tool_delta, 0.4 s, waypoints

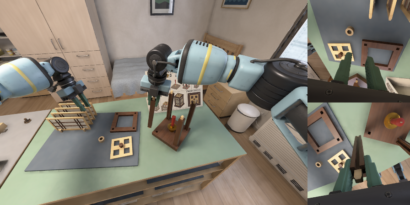R -2 338 383, -11 99 6, 97 12 -21, 22. L -350 395 419, 30 94 -17, 16 13 98, 26. Base. Camera 607, 0 66 75, 100 0 0

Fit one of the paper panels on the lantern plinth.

R507517507487499545478 L589489496486527484500 B500500500
